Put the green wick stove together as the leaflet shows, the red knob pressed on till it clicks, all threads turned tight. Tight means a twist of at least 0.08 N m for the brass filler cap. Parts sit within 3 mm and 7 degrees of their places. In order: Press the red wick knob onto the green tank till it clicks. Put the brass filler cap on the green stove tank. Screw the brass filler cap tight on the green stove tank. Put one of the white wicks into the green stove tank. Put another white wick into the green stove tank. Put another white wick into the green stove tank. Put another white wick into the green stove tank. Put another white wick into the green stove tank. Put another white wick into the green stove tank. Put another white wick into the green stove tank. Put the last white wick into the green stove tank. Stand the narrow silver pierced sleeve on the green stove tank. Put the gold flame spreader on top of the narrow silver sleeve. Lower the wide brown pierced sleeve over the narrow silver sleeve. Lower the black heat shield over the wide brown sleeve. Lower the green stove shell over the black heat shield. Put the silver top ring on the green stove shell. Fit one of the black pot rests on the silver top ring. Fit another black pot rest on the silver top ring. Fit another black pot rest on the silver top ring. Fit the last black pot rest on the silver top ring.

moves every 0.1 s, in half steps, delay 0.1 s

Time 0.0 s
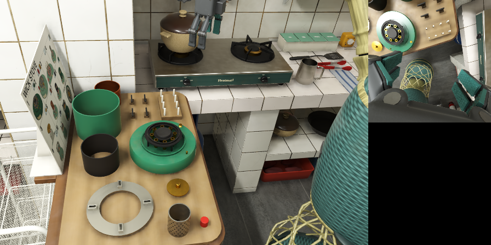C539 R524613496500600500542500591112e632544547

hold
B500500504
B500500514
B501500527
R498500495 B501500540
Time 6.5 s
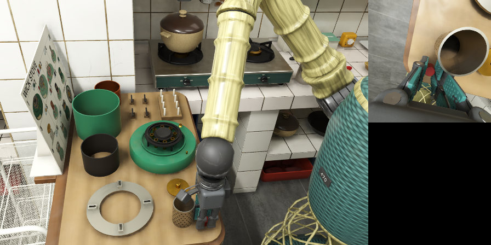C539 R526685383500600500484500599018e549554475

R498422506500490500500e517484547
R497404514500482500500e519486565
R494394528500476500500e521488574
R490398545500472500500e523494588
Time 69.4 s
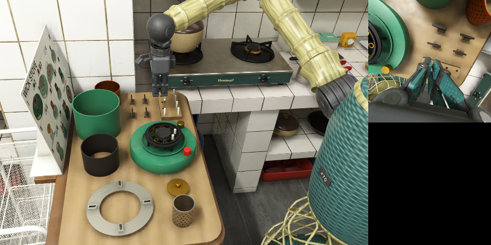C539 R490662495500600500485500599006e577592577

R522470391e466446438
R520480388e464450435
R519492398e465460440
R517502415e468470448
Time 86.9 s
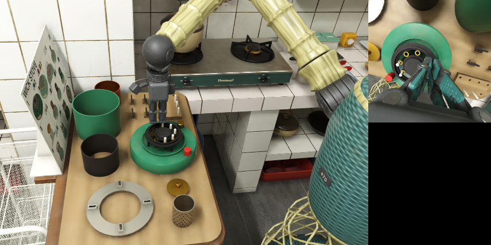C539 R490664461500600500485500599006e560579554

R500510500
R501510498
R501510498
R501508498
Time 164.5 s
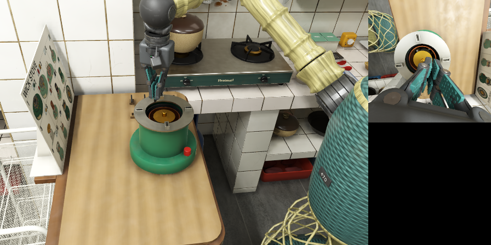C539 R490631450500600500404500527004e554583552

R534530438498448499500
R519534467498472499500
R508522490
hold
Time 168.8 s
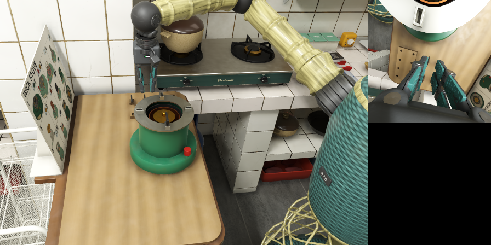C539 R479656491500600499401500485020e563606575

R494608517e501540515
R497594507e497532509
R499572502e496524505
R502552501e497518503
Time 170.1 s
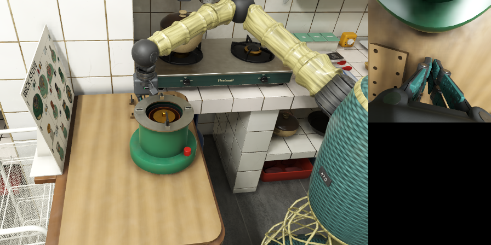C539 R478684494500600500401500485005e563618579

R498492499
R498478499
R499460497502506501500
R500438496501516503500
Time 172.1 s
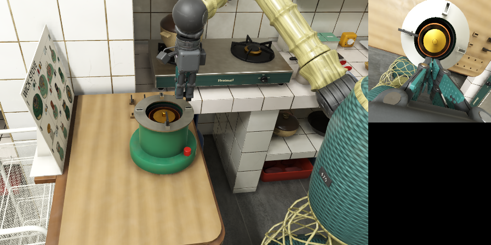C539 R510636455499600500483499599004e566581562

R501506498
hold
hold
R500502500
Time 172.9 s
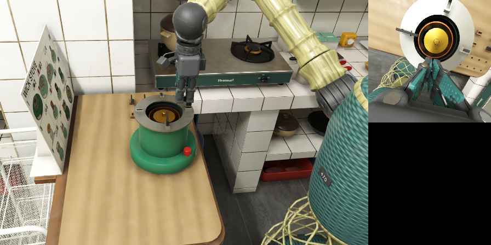C539 R510639455500600500485500599004e565581562

R500510500
R500510500
R501508498
R501508498
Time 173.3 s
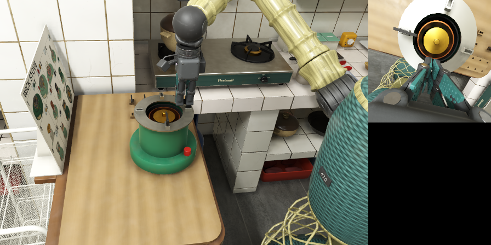C539 R510641455500600500485500599004e565582562

R500510500
R500508500e495510502
hold
hold
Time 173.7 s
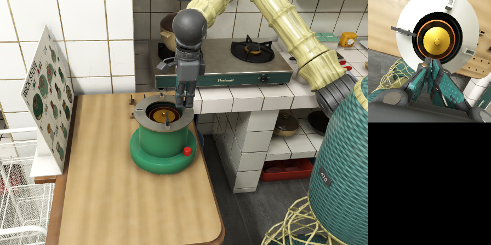C539 R510643455500600500485500599004e565583562

R503500499
hold
R500500500500500500514
hold
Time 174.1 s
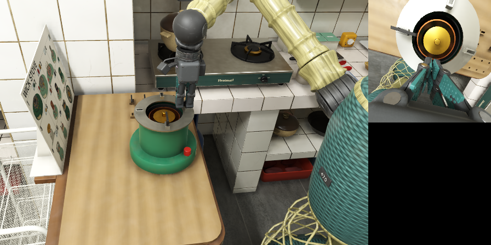C539 R510643455500600500485500599004e564583562

hold
hold
R501494498
R501476498500498500500
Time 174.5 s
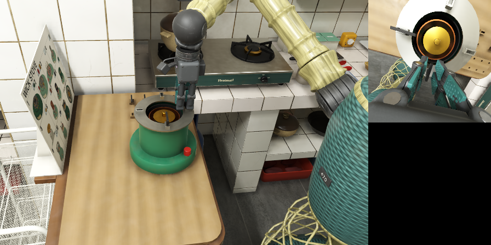C539 R510643455500600500485500599020e564583562

R495460507500494500500
R479454533500482500500
R464462563500470500500e512526530
R449486586500458500500e511548545
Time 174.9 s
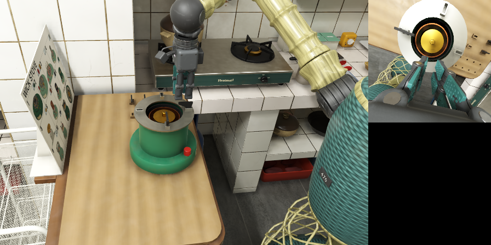C539 R507635460500600500475500597020e566582563

R443510596502448501500e510558547
R442528598502440501500e509562544
R443538596502436501500e510560542
R444548592502432501500e509558538
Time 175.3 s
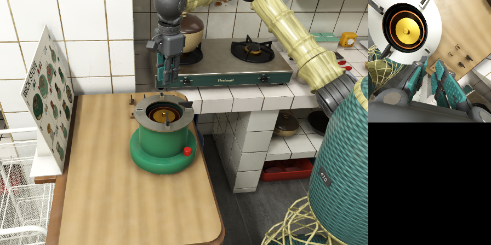C539 R495638480500600499440501580020e569594573

R447554589502430501500e509558533
R449562586501430503500
R453570581499432502500
R455580575502434501500
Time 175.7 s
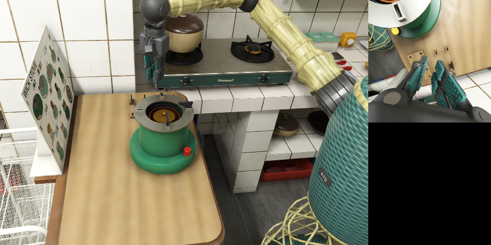C539 R484650500500600499408500539020e571607580

R460588566502438501500
R468598552501446503500e504548518
R477598538501456503500e503546516
R487586523501468503500
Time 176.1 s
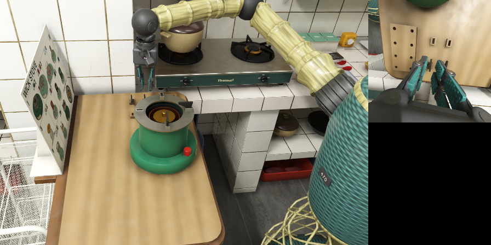C539 R476669514500600500400500498020e572617585

R495568507500480500500
R500550500
R501534498
R501516498
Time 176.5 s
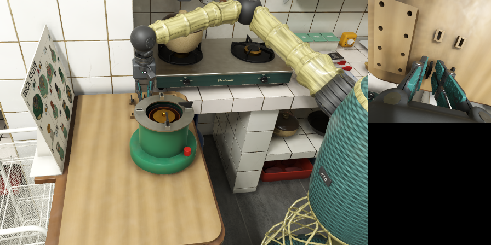C539 R474683516501600500401501485020e572622586

hold
hold
R500498500501500503480
hold
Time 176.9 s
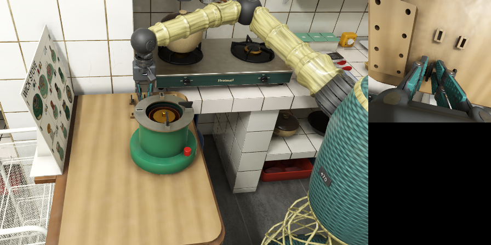C539 R474684516500600500401500485020e572622586

R503498499500500500500
hold
hold
R501486498
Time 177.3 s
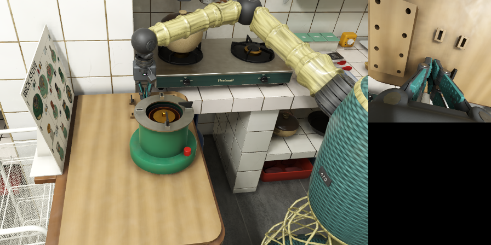C539 R474684516500600500401500485004e572622586

R501470496
R507450481
R515434461e493482491
R521420444
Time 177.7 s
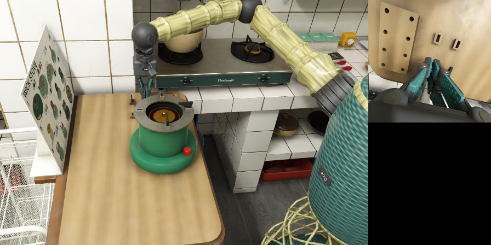C539 R475677513500600500401500485004e572620586

R527412433
R530408426
R529410421
R530414419e478452466
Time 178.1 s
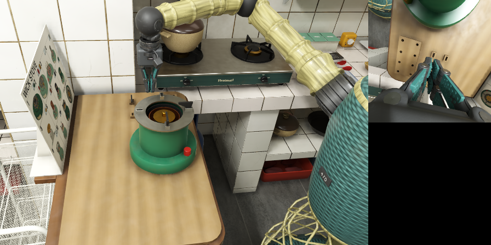C539 R481658499499600500401499485004e569612582

R533416418e477452464
R533418416e479448460
R535422413e478446456
R531442416
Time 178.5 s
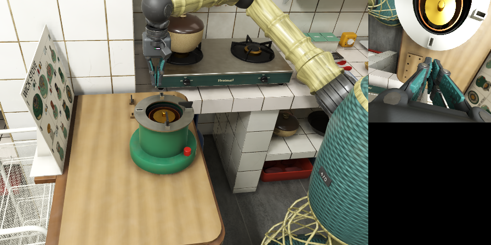C539 R488640481499600500401500485004e565601574

R528466425
R521498448
R512524474
R502528494
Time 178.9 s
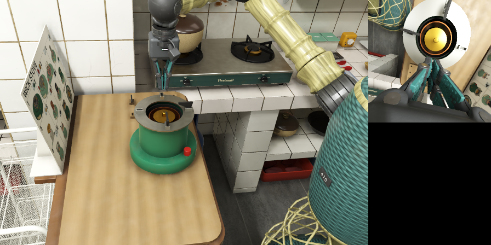C539 R493635467500600501401500485004e561593566

hold
hold
hold
R501500498
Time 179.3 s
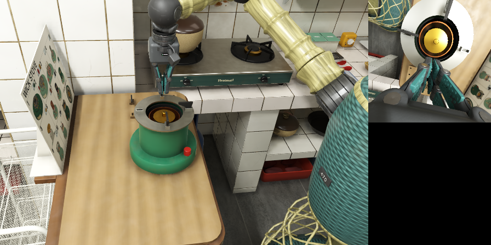C539 R493638467500600500401500485004e561593566

R501504498
R499508497
R498508499
R500508500
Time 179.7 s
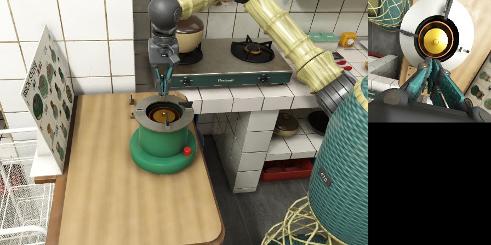C539 R493639467500600500401500485004e560594566

R502510501
R501510498e495510502
R501510498
R501512498
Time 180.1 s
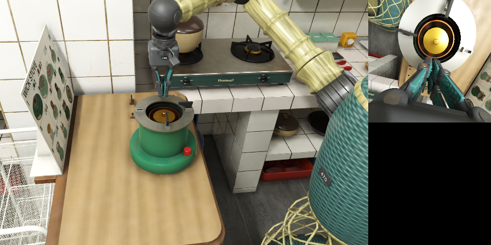C539 R493641467500600500401500485004e560595566

R501518498
R501522498
R498500499500500500500
hold
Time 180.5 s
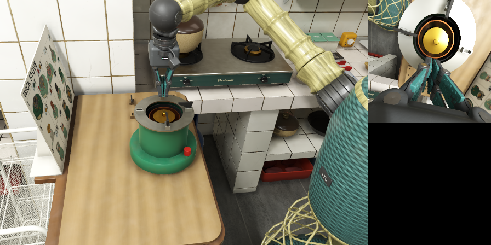C539 R493641467499600501401499485004e560595566

hold
R503500499
hold
hold
R503500499499500497500
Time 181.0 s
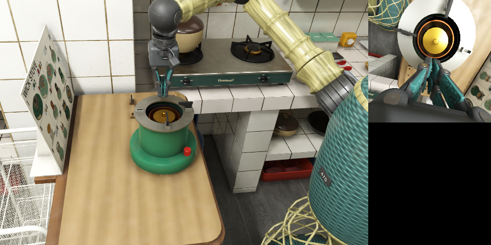C539 R493641467499600500401499485004e560595566

hold
hold
R500504500
R500508500
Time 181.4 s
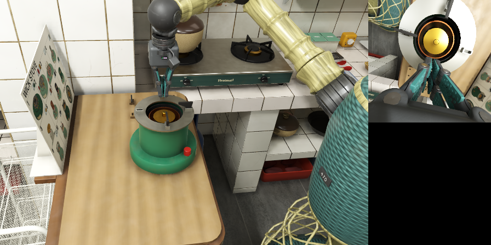C539 R493641467500600500401500485004e560595566

R500512500
R500516500
R500520500
R500524500
R498500499500500500500
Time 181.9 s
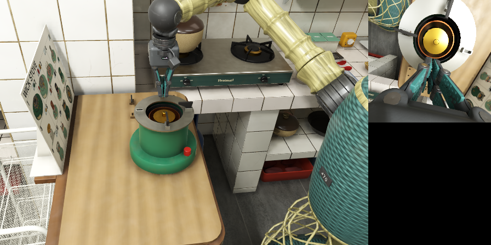C539 R493641467499600500401499485004e560595566

hold
hold
hold
hold
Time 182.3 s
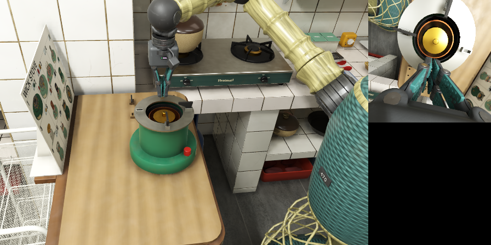C539 R493641467499600500401499485004e560594566

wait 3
R502502501
R502506501
R500510500
R501514498
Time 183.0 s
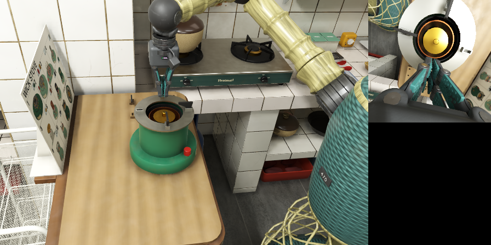C539 R493641467499600500401499485004e560594566

R501518498
R500522500
R498500499500500500500
hold
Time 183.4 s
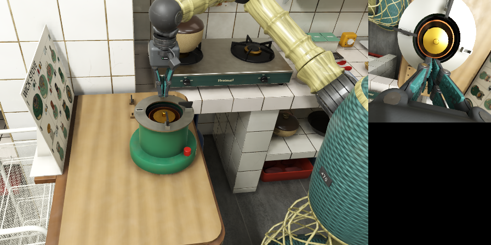C539 R493641467498600500401498485004e560594566

hold
hold
hold
hold
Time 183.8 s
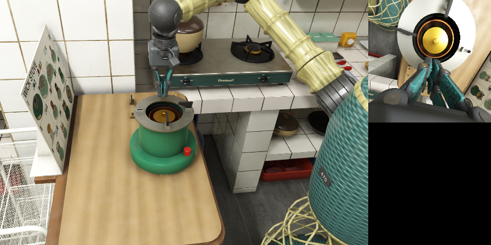C539 R493641467499600500401499485004e560594566

hold
R502500501
hold
R502504501
R500508500
R500510500
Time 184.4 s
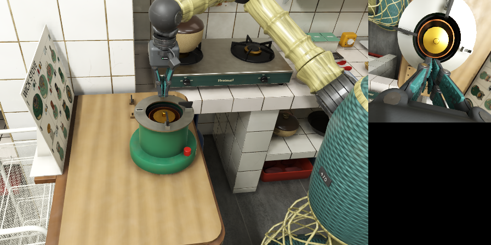C539 R493641467499600500401499485004e561594567

R500508500
R501508498
R501508498
hold
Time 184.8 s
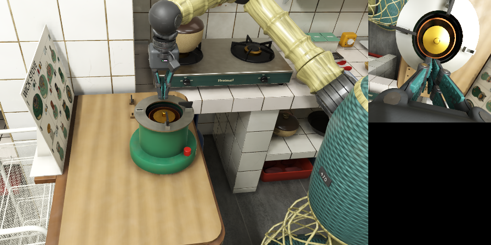C539 R493643467499600500401499485004e561595567

R501500498
hold
hold
R501500498500500500514
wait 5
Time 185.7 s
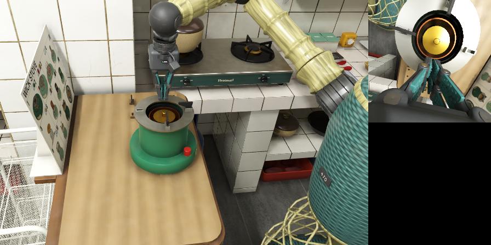C539 R493644467498600500401499485006e560595567

hold
hold
R501496498
R501478498
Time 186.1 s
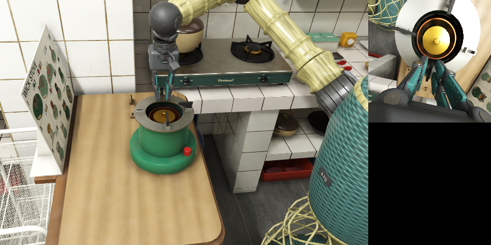C539 R493644467498600500401499485020e560595567

R496462505
R481454529e507498505
R462460556e510510514
R445488580e511522523
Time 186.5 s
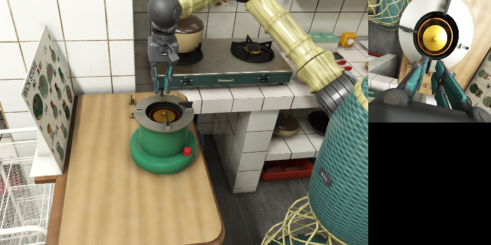C539 R491637469498600501401498485020e561593567

R439518590e509534527
R438540592
R439552588
R443564583
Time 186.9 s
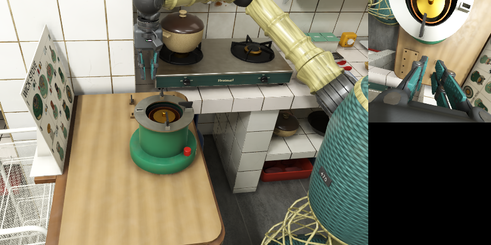C539 R479639488499600500401499485020e564600572

R448574577e501542520
R453586570e499546519
R458594561e498542516
R465602547e499540515
